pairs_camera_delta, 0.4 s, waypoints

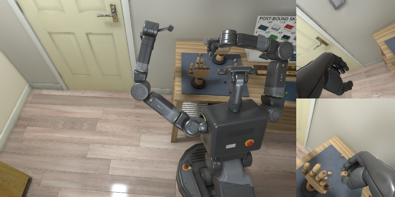R 370 -268 1228, 3 56 83, -11 -82 56, 9, tips 14 37 124, 22 60 127, 3 61 128, -13 69 121, -28 71 109. L 18 -305 1193, 4 56 83, 16 81 -56, 29, tips 15 -25 124, 21 -69 125, 4 -69 125, -12 -70 122, -28 -72 109. Base. Camera 1917, -4 -56 -83

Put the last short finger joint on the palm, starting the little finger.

R: position x=-6 y=+26 z=-20 rotation rx=+0.4 ry=+7.3 rz=+9.9 grip=-9 thumb thumb_x=+1 thumb_y=+6 thumb_z=-2 index index_x=+0 index_y=-4 index_z=-1 middle middle_x=+0 middle_y=-2 middle_z=-1 ring ring_x=+0 ring_y=+0 ring_z=+0 little little_x=+0 little_y=+0 little_z=+0 | L: position x=+0 y=+0 z=+1 rotation rx=-0.1 ry=+0.0 rz=+0.0 thumb thumb_x=+0 thumb_y=+0 thumb_z=+0 index index_x=+0 index_y=+0 index_z=+0 middle middle_x=+0 middle_y=+0 middle_z=+0 ring ring_x=+0 ring_y=+0 ring_z=+0 little little_x=+0 little_y=+0 little_z=+0 | base forward=+0 left=+0 turn_left=+0.0
